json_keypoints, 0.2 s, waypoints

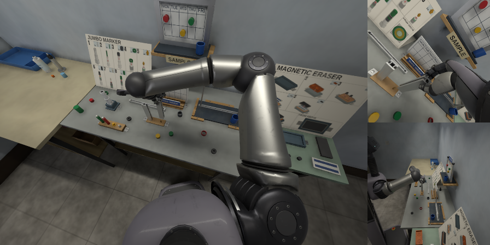R 499 22 991, 0 0 -100, 88 -47 0, 12, tips 13 27 105, 20 51 106, 6 52 105, -8 35 49. Base. Head -12 59. Camera 118 -14 1410, 50 -11 -86, -20 -98 0
{"arm": {"points": [498.4, 22.1, 1110.7, 484.5, 30.0, 990.7, 513.1, 14.8, 990.8], "thumb": [12.9, 26.6, 104.6], "index": [19.7, 51.4, 105.6], "middle": [5.5, 51.6, 105.3], "ring": [-8.1, 35.2, 48.8]}, "base": [0.0, 0.0, 0.000], "head": [-0.206, 1.028]}

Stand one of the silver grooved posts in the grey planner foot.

{"arm": {"points": [493.0, -32.1, 1136.2, 484.3, -27.1, 1016.2, 502.0, -36.5, 1016.2], "thumb": [13.6, 33.0, 103.0], "index": [19.1, 47.2, 104.5], "middle": [5.3, 48.4, 104.1], "ring": [-8.1, 34.7, 49.1]}, "base": [0.0, 0.1, 0.000]}
